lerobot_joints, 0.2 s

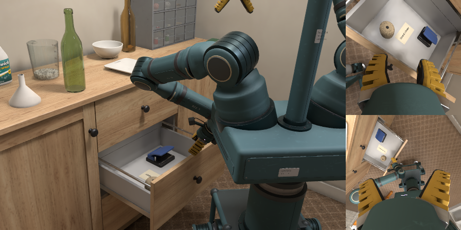R joints -33 38 -4 79 -15 74 35, 554 41 749, 0 0 -100, 0 -100 0, 87. L joints 44 94 32 116 32 -93 -10, 423 183 242, 34 47 -82, 93 -32 20, 59. Torso joints 56. Camera -774 430 957, 89 -11 -43, -11 -99 4
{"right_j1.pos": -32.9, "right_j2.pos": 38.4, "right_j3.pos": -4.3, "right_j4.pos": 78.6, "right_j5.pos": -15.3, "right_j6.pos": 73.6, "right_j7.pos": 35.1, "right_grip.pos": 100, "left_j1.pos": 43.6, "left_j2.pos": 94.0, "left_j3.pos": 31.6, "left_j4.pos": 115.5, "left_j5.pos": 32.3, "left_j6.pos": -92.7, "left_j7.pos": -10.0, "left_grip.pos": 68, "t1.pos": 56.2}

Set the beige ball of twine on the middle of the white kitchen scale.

{"right_j1.pos": -32.9, "right_j2.pos": 38.4, "right_j3.pos": -4.3, "right_j4.pos": 78.6, "right_j5.pos": -15.4, "right_j6.pos": 73.6, "right_j7.pos": 35.0, "right_grip.pos": 100, "left_j1.pos": 45.6, "left_j2.pos": 92.5, "left_j3.pos": 35.8, "left_j4.pos": 110.3, "left_j5.pos": 39.6, "left_j6.pos": -91.3, "left_j7.pos": -10.8, "left_grip.pos": 67, "t1.pos": 56.2}
